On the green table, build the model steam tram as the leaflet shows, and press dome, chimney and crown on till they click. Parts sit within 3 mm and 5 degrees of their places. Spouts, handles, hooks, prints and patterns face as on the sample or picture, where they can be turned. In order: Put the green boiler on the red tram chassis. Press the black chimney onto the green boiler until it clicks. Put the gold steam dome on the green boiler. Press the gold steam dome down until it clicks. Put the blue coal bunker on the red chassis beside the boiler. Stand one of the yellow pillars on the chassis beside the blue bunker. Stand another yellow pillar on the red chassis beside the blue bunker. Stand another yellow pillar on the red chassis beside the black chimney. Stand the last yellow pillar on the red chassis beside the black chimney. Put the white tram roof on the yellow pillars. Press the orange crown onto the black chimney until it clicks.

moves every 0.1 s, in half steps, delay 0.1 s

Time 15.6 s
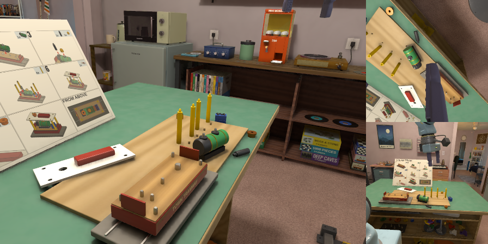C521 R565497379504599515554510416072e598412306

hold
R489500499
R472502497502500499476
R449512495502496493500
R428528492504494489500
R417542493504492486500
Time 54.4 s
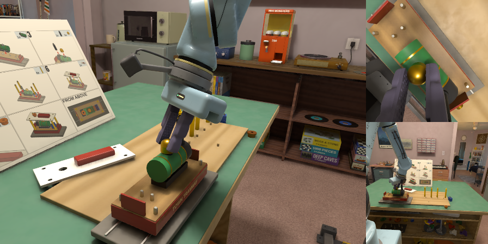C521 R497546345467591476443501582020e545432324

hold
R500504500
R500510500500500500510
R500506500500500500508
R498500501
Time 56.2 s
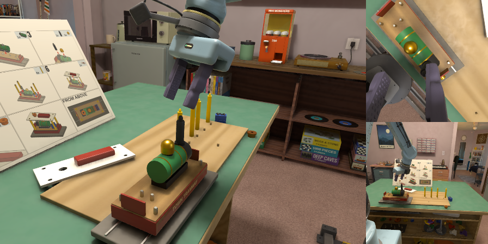C521 R500527354467591476443501582044e555425321

R525442583502494499500
R526454588503486497500
R528462594505478493500
R531472597506470492500
R531482597508466494500
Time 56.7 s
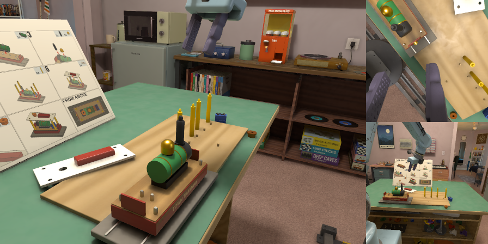C521 R507512376471592475436501577044e559426329

R531490597508464494500
R532498601508464494500
R530508599509466495500
R529518598512466495500
R529526595512464495500
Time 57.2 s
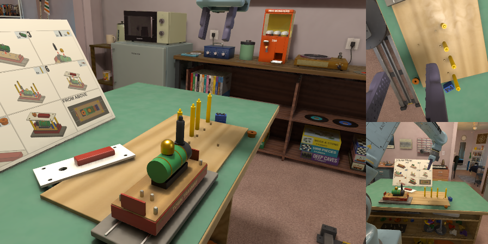C521 R516510406487596475412501548044e556438350

R528536594510466497500
R527544589510466497500
R526556585510468497500
R522568577509474498500
R520580569506484501500
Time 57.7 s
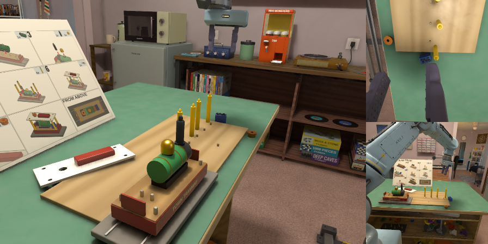C521 R523520428497598480402501521044e555451365

R516586557
R513594544
R508600532
R504598520
R503590510
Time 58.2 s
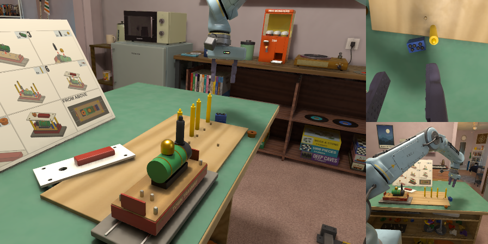C521 R527544442498598482401501514044e555469379

R503568503
R500546500
R499522498
hold
hold
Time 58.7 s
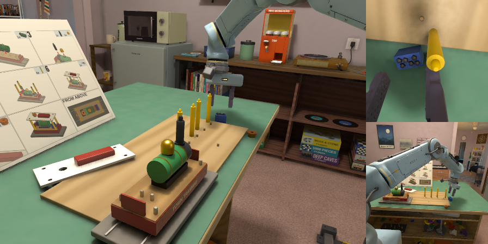C521 R528561444498598482401501514044e554478382

R500500500
R500504500
R503514497
R505526496
R506532498
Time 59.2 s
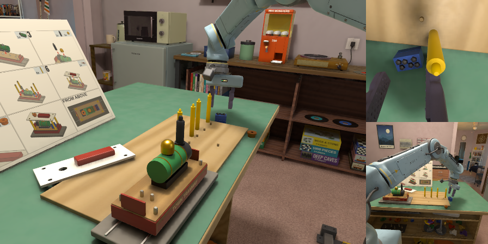C521 R528562443498598482401501514044e554478382

R506532498
R506524498
R506516498
R504508499
hold
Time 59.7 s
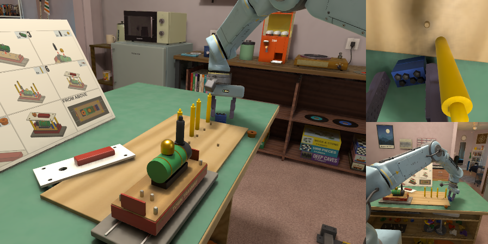C521 R530569443498598482401501514044e554481383

hold
R499500498502500499480
hold
hold
R501500502
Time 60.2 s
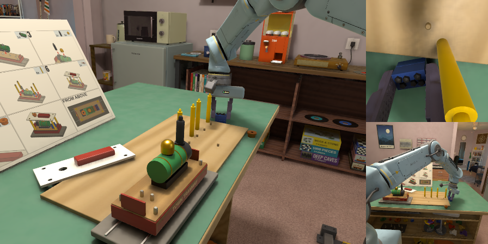C521 R530569442499599483401501514033e553481383

hold
hold
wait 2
R506484498
R515466493
R524442485
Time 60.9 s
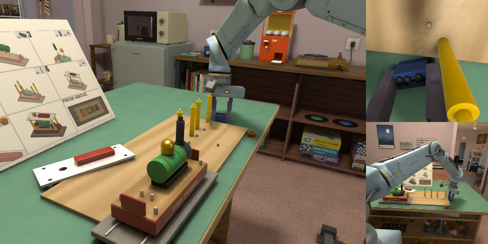C521 R530568442499598483401501514032e554480383

R528426477
R525414464
R519412453
R508416441
R502422433
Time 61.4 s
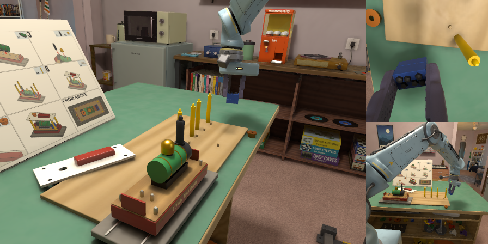C521 R536549434498599483401501514032e558460374

R492428424497502500500
R484436417497504500500
R474446415499508498500
R469452412500512500500
R466458409500512500500
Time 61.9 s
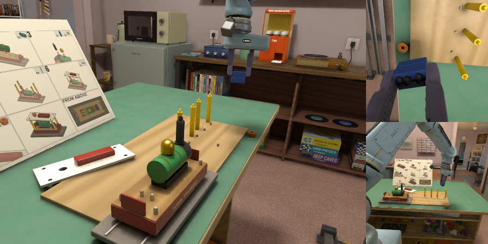C521 R534530414498598483402501518032e559440356

R463466408500512500500
R458472408500514500500
R456478409499514498500
R455484408499512498500
R452490407500512500500
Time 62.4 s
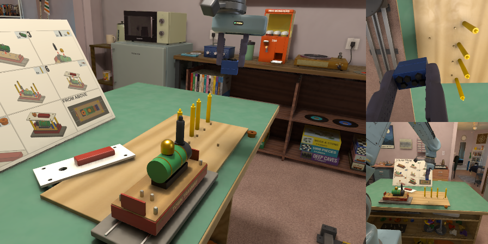C521 R523521389496599484405501530032e559429337

R452496410500512500500
R450502411498512501500
R449510410498512501500
R449516410500512500500
R447522414500508500500
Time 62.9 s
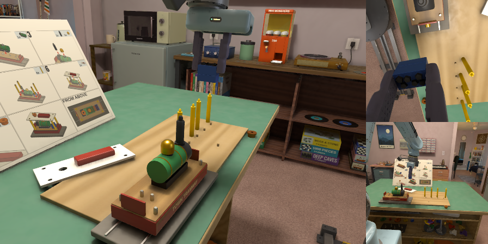C521 R508522362494599484409501542032e557424321

R450528417500504500500
R452540420500502500500
R453550424
R457564432
R463574440
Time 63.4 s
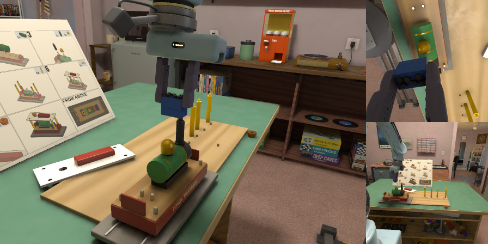C521 R495532341493599485411501545032e547428314

R474580459
R482580476
R491564489
R498542494
R502518499
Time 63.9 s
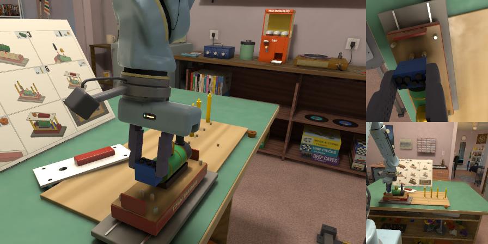C521 R490552332494599485411501545032e536437314

R501506502
hold
hold
R497500500
R497502500
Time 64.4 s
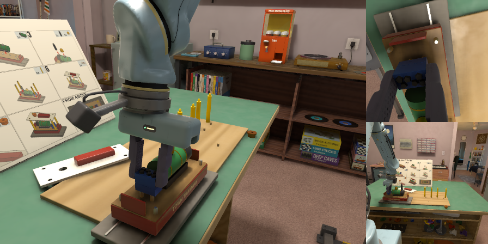C521 R490553332493599485411501545032e535437315

R497504500
R499506498
R500506500
R500508500
R500512500
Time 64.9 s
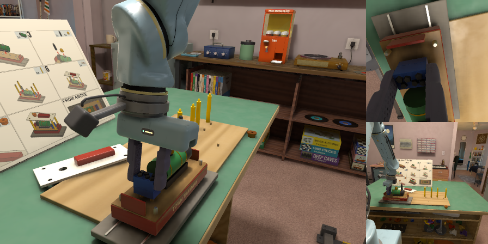C521 R489555332493599485411501545032e534438315

R500516500
R501518502
R501518502
R500514500500502500500
hold
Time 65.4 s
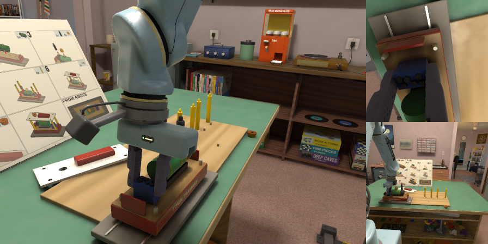C521 R489557332493599485411501545032e533440316

hold
R500508500
R500502500500500500510
R500500500500500500508
R500498500
hold
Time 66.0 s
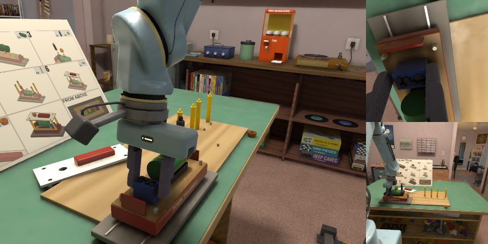C521 R489557332493599485411501545042e533440316

hold
hold
hold
R498484504
R496464508500500500481
R496440517
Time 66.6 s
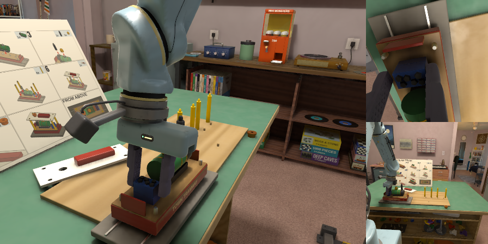C521 R489554333493599485411501546040e535438315

R497426528498504501500
R507426546494516502500
R513436557489530506500
R516448560486538509500
R517460558488542510500
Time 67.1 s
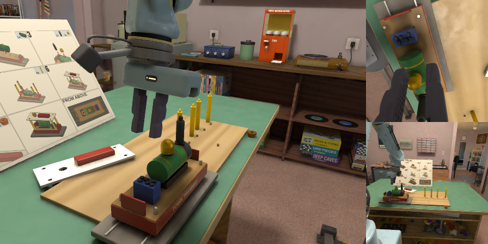C521 R490538342489598482417501556021e543431317

R517472558489542512500
R518478560489542512500
R522480565490542513500
R522484565491542515500
R522490565491542515500
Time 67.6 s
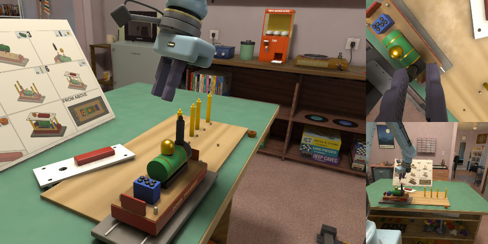C521 R495530358471593480445501584021e552428324

R521494566491542515500
R523498569496544517500
R523502569496544517500
R522506567498542517500
R520510569498542517500
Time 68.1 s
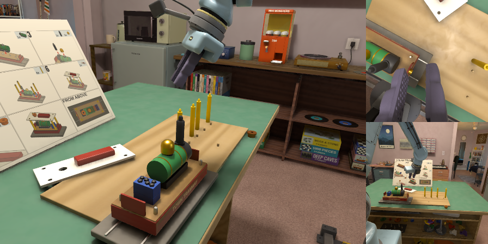C521 R502528378449586493487501599021e558428333

R522518570500542516500
R520530574501540514500e491522536
R514548574502528512500
R508560563502514506500
R502556543
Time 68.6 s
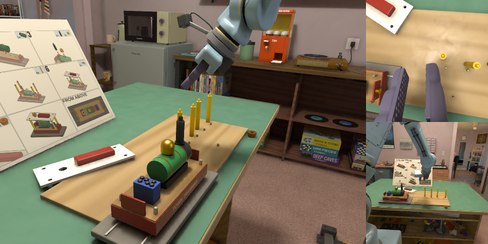C521 R507537398440579511519501598021e555435345

R494542518
R494520505
hold
R502500499
hold
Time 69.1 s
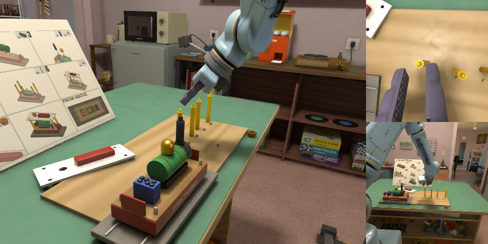C521 R506545402439579513520500598021e553439349

R499502498
R496512498
R492524499498500501500
R490534500
R490538500
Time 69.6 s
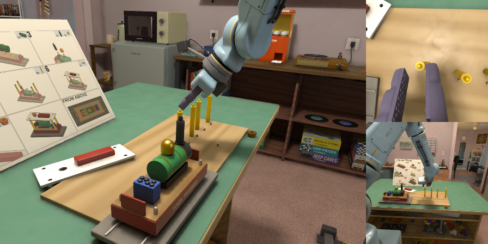C521 R505548401439578512520501598021e551441350

R490536500
R490528498
R492520496
R493512495
R497506497
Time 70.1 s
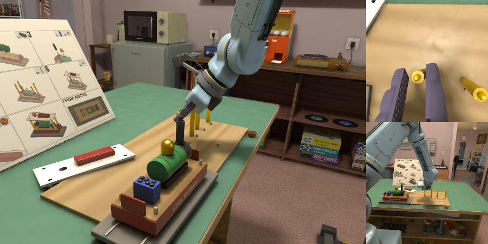C521 R502556401439578512520501598021e547447353

hold
hold
R500500500500500500485
hold
hold
hold
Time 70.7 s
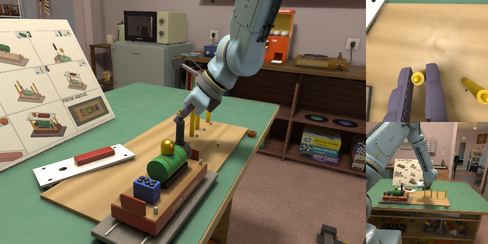C521 R502556401439578512520501598011e546447353

hold
hold
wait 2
R499484498
R498468491
R492456468500494500500
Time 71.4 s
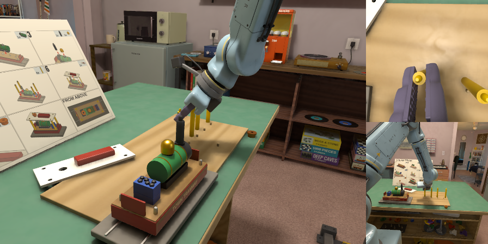C521 R502555401439578512520501598010e547446353

R484456443500488500500
R478462420500482500500
R475470409500478500500
R474476405500476500500
R472480404500476500500
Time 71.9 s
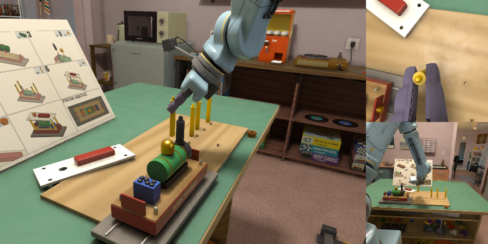C521 R497544382438578503506500600009e550435340

R472484404500476500500
R473486401500476500500
R474490402500476500500
R474492402500476500500
R472494404500476500500
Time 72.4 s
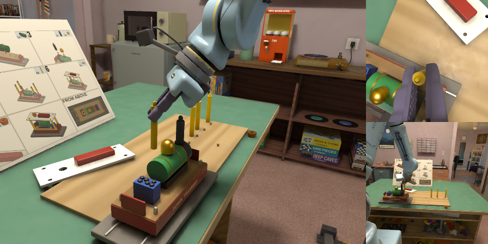C521 R490540358438578491485500599010e550431331

R474494402498476501500
R476498411497482500500
R479504421499488498500
R487512446500494500500
R491516471
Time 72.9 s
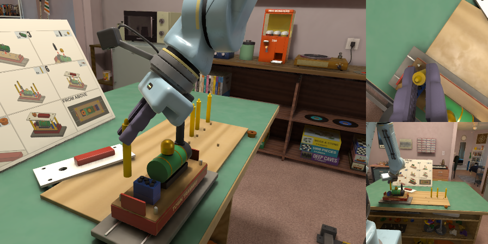C521 R483540332442578479467501594010e548430321

R497512490
hold
hold
hold
R500502503
R500504503
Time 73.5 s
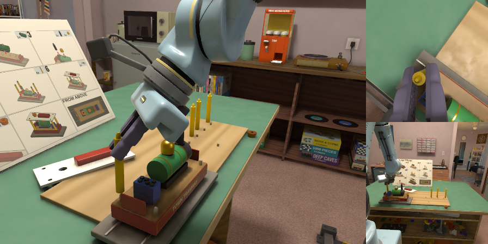C521 R482542330441578479467501594010e546431321

R500506503
R500506503
R500506500
R500508500
R500512500
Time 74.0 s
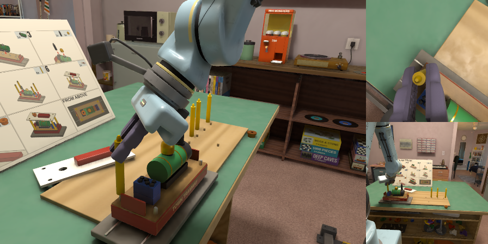C521 R482543330441578479467501594010e545431321

R500518500502500499500
R500524500
R500530500
R500532500
hold
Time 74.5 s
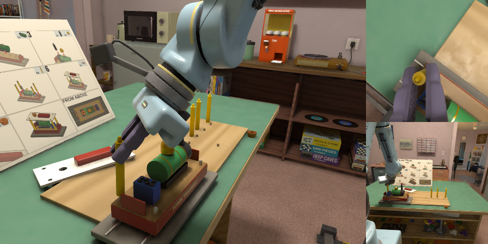C521 R483544330440577479467501594010e544432321

hold
R499526498
R499518498
R499510498
R499502498
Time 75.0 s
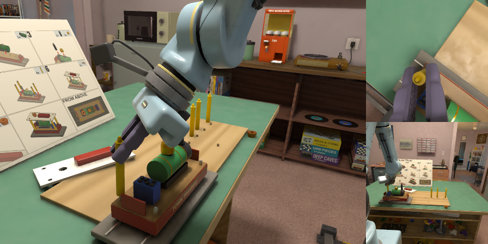C521 R482544330441578479467501594010e545432321

R500496500
R500490500
R500490500
hold
hold
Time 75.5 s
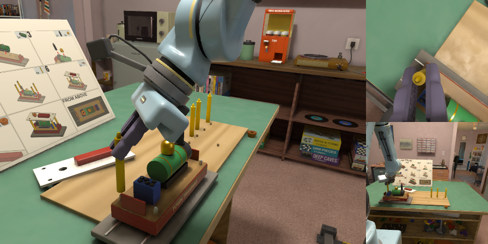C521 R482542330442579479467500594010e546431320

hold
R500504500
R500508500
R500510500
R500512500
R500514500
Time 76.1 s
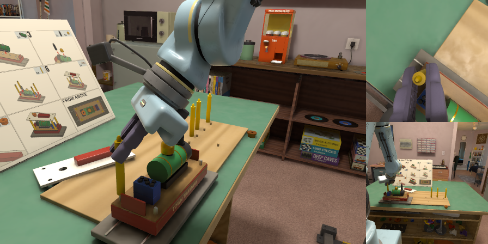C521 R482544330441578479467500594010e545432321

R500520500
R499528498
R499534498
hold
hold
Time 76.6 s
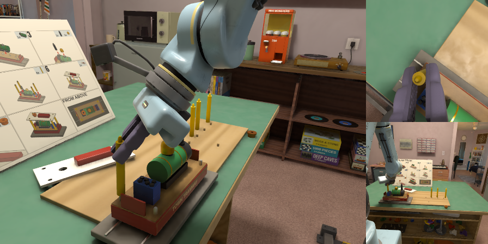C521 R483544331440577479467501594010e544432322

R499526498503498495500
R497516497
R499506498
R499498498
R499496498
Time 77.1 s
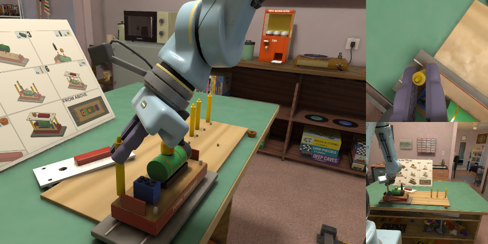C521 R482544330441578479466500594010e545432321

hold
R500498497
hold
hold
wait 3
R500506500
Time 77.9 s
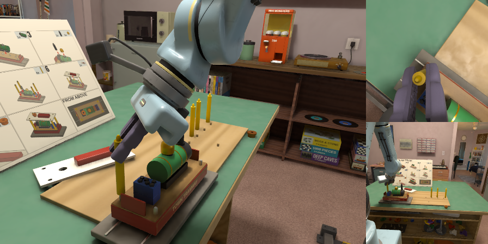C521 R482543330442579479466500594010e545431320

R500512500
R500516500
R500516500
R500518500
R500518500
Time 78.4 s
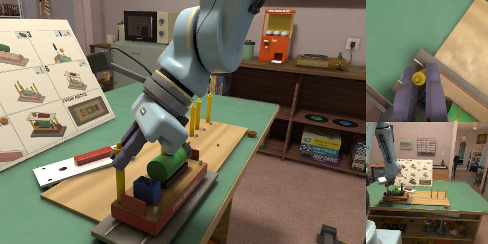C521 R483546330442578479466500594010e543433321

R500516500502500499500
hold
hold
R498508501
R498502501502500499510
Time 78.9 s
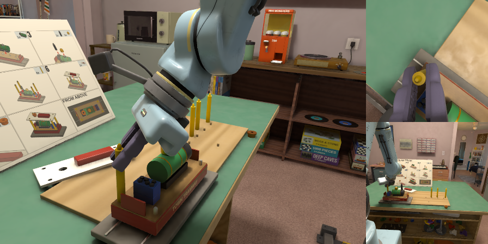C521 R483546330441578479466500594010e543433321

R498500501502500499508
hold
hold
hold
hold
R504484505
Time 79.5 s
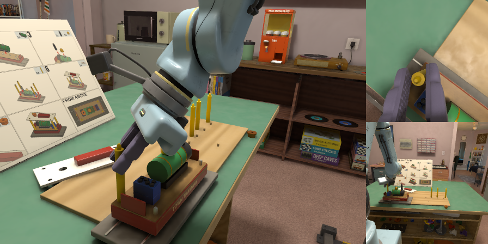C521 R482546330442579479466500594018e543433321

R508468509
R515456511
R517456517500502500503
R524468542500508500500
R532484570500514500500
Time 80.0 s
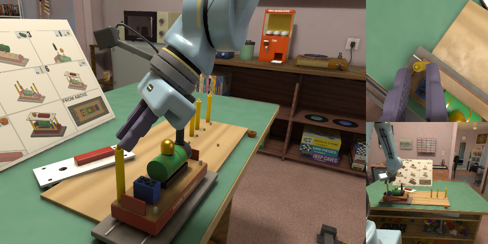C521 R486537334441579480468500595021e552427321

R537494592500524500500
R540500602500532500500
R541502606500536500500e515502534
R539504607500536500500
R541504606500538500500
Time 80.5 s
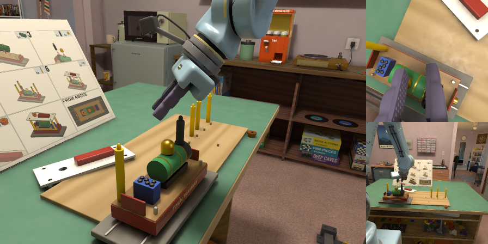C521 R496536359438579496493500600021e557427329

R540506605500538500500
R539508607500536500500
R538510606500536500500
R539512607500538500500
R540514605500536500500
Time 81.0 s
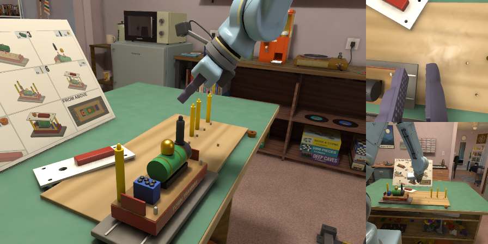C521 R506538385440579515524500597021e556430336

R535518598501530502500
R530522590501524502500
R520524569500516500500
R509522539
R503512516
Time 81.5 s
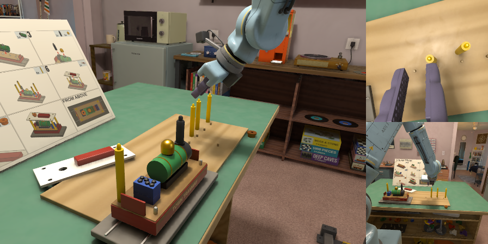C521 R515543411446579530549500587021e553438349

R499504506
hold
hold
R496512498
R493526501
